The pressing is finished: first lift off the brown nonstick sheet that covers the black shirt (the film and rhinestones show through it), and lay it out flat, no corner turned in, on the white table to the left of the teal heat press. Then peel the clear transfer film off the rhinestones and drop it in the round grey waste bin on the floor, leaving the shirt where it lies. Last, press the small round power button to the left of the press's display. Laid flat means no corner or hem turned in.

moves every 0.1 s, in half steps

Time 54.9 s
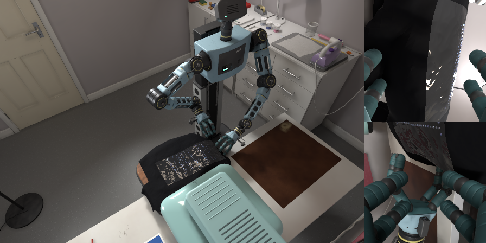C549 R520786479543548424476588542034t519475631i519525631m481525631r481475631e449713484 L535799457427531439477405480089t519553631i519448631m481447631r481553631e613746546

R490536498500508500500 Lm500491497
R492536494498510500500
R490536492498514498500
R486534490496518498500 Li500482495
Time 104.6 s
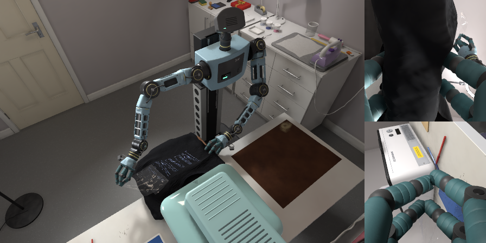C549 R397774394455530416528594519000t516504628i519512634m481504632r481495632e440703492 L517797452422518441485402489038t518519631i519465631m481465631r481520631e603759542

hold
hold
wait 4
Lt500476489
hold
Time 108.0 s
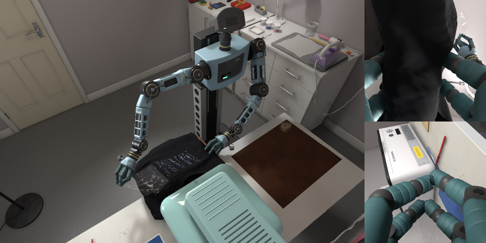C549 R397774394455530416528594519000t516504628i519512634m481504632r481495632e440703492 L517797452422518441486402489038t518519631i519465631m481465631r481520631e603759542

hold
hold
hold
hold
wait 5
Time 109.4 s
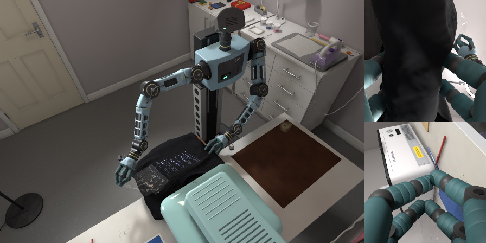C549 R397774394455530416528594519000t516504628i519512634m481504632r481495632e440703492 L517797452422518441486402489038t518519631i519465631m481465631r481520631e603759542

hold
hold
hold
hold
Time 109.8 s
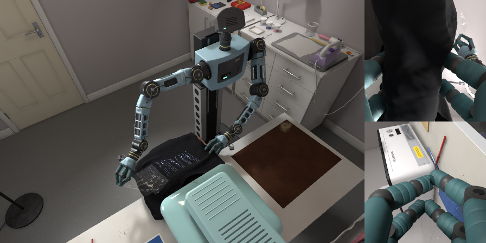C549 R397774394455530416528594519000t516504628i519512634m481504632r481495632e440703492 L517797452421518441486402489038t518519630i519465631m481465631r481520631e603759542

hold
hold
hold
hold
hold
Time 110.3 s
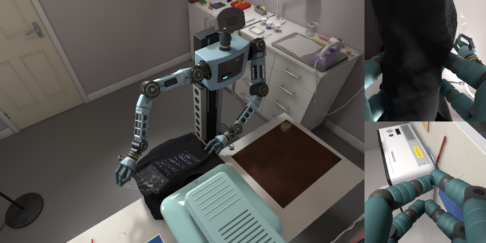C549 R397774394455530416528594519000t516504628i519512634m481504632r481495632e440703492 L517797452421518441486402489038t518519630i519465631m481465631r481520631e603759542

hold
hold
R478488501496502498500
R454478501492504494500
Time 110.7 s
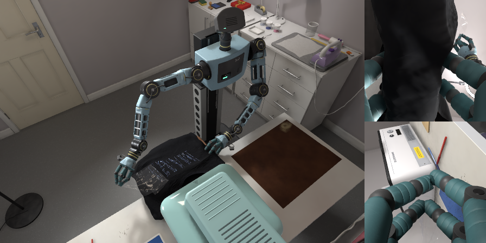C549 R395773394455530416529594518000t516504628i519512634m481504632r481495632e440703492 L517797452422518441486402489038t518519631i519465631m481465631r481520631e603759542

R434468500488506490500
R424462502486506488500
R420456504484506486500
R420452506482506486500
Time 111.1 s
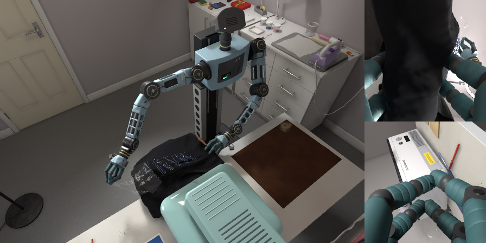C549 R385768394455527415536593511000t516504628i519512634m481504632r481495632e440704492 L517797452421518441486402489038t518519631i519465631m481465631r481520631e603759542

R424444508480504486500
R430436510480502486500
R438428515478500483500
R448424519476498483500
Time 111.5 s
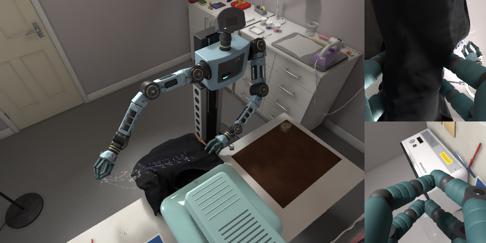C549 R372757396457522412546589499000t516504628i519512634m481504632r481495632e440705493 L517797452421518441485402489038t518519631i519465631m481465631r481520631e603759542

R457420523476496481500
R465418523476494481500e492490518
R469414525476494481500
R473416525476494481500
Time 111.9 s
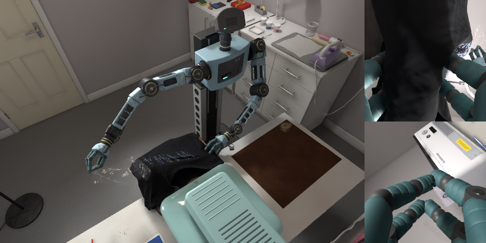C549 R367744399462514409556583490000t516504628i519512634m481504632r481495632e439702496 L517797452421518441485402489038t518519631i519465631m481465631r481520631e603759542

R477422525476492483500
R483434522480492486500
R492456516486494492500
hold
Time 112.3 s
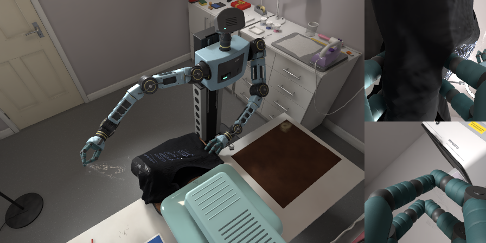C549 R364734402466508406562577484000t516504628i519512634m481504632r481495632e438699498 L517797452421518441485402489038t518519631i519465631m481465631r481520631e604759542

L502502504
hold
hold
hold
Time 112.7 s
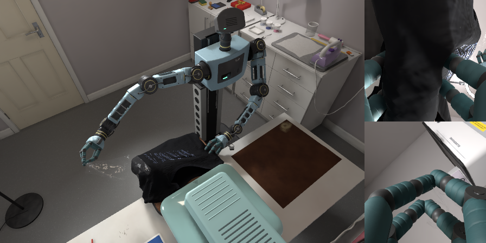C549 R364733402467507406562577484000t516504628i519512634m481504632r481495632e438699498 L517797452421518441485402489038t518519631i519465631m481465631r481520631e604759542

hold
hold
hold
hold
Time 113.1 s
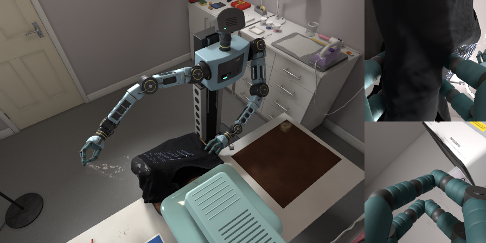C549 R364733402467507406562577484000t516504628i519512634m481504632r481495632e438699498 L517797452422518441485402489038t518519631i519465631m481465631r481520631e604759542

hold
hold
hold
hold
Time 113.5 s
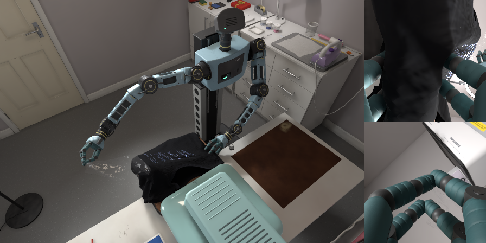C549 R364733402467507406562577484000t516504628i519512634m481504632r481495632e438699498 L517797452421518441486402489038t518519630i519465631m481465631r481520631e604759542

hold
hold
hold
hold
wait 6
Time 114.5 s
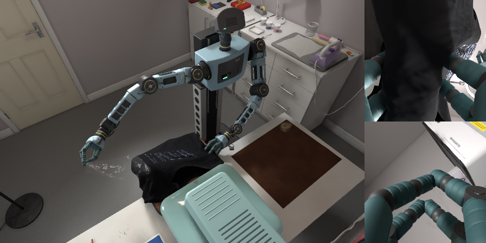C549 R364733402467507406562577484000t516504628i519512634m481504632r481495632e438699498 L517797452421518441486402489038t518519630i519465631m481465631r481520631e604759542

hold
hold
hold
hold
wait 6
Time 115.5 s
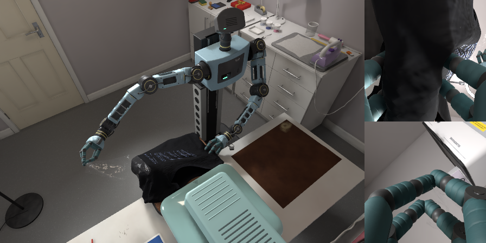C549 R364733402467507406562577484000t516504628i519512634m481504632r481495632e438699498 L517797452422518441485402489038t518519631i519465631m481465631r481520631e604759542

hold
hold
hold
hold
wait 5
